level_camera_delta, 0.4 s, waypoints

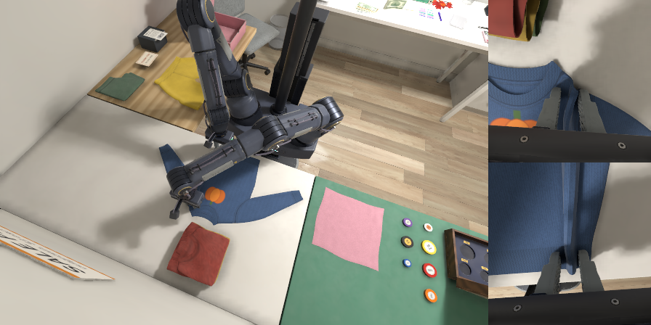R -59 850 542, 0 100 0, -94 0 35, 22. L -159 850 278, 0 100 0, -94 0 35, 22. Base. Camera 864, 5 87 48, 100 -6 0

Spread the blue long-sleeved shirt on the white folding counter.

R500501500500500500499 L500502500499500500499 B500500500
